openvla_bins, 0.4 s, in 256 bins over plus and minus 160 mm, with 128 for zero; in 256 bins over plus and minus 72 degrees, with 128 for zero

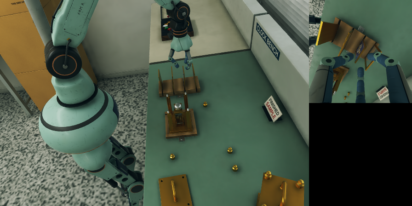R 135 -180 1083, 17 73 66, 99 -12 -11, 40, tips 0 -28 147, 24 14 146, -24 15 146. Base. Camera 755, -17 -73 -66

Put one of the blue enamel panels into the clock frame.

133 142 142 129 128 129 55 128 132 128 125 127 128 131 126 128 128 128 128
